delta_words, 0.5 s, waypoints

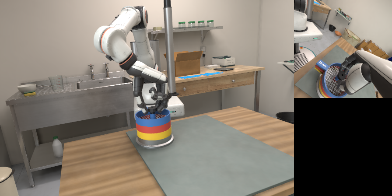R -1 237 754, 0 100 1, 92 0 39, 32, tips 22 39 177, 34 92 178, 9 92 178, -14 57 94, -30 55 84. Base. Camera 379, -2 25 97, 100 8 0

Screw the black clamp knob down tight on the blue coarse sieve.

R down 1 away 1 cw 25 tipleft 1 close 18t501508499i499494499m500496499r500500496l501501497 B500500500
